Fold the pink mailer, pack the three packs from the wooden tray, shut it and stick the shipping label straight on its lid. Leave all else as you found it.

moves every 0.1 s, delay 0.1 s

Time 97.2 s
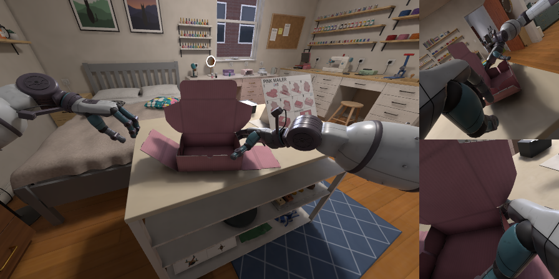C532 R522582365419558493505518598119t531470642i530652635m506658633e655551270 L424566361541591507410541486028t521466653i530418654m506419655e339554257 E501532

L524505503500503499500e507504514
L533487504500504500500e510499521
L536482504500504500500e513499526
L536482504500504500500m500499500e514500526
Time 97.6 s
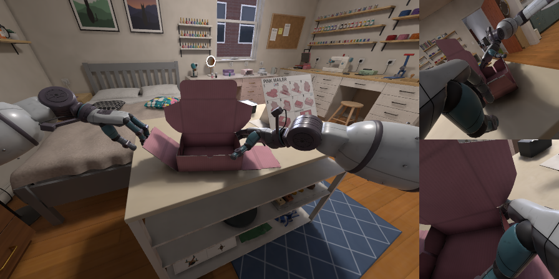C532 R522582365419558493505518598119t531470642i530652635m506658633e656551270 L434572362542591505410542489028t521466653i529418654m506419655e342556261 E501532

L537484504500503500500e515500526
L539487504500503500500e515500525
L540492504e516501524
L538497504500502499500e515503521
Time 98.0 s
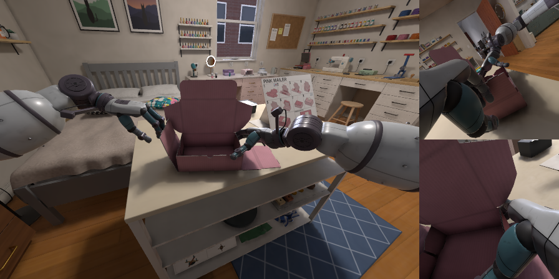C532 R522582365419558493505518598119t531470642i530652635m506658633e656551270 L450565363542591503409542494028t521466653i529418654m506418655e348556272 E501532

L536503504e514503519
L531510503500501500500
L527514502
L520518501
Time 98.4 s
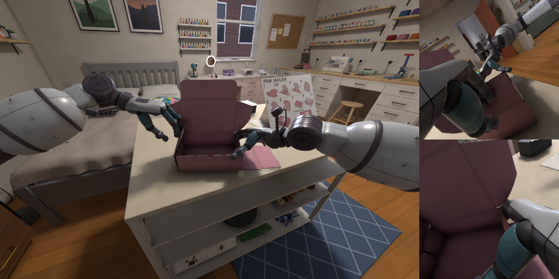C532 R522581365419558493505518598119t531470642i530652635m506658633e656551270 L465565365542591502409542495027t521466653i530418654m506420654e354558281 E501532

L514521501500500502500
L508521502500500509500
L506521501499500516500
L505521501499500519500e510482515
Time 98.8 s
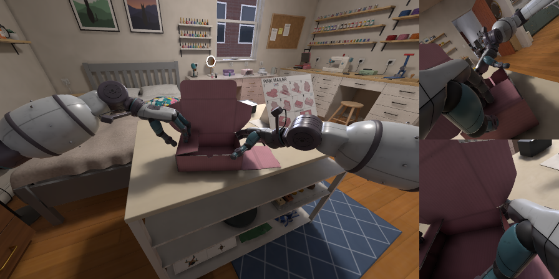C532 R522582365419558493505519598119t531470642i530653635m506658633e656551270 L471572365537593502407537496028t521466653i529418654m506417654e357559284 E501532

L504523501499500520500e512481517
L503522501499499520500
L504520501499499519500i500501500m501501500
L502512501500500512500m501502500
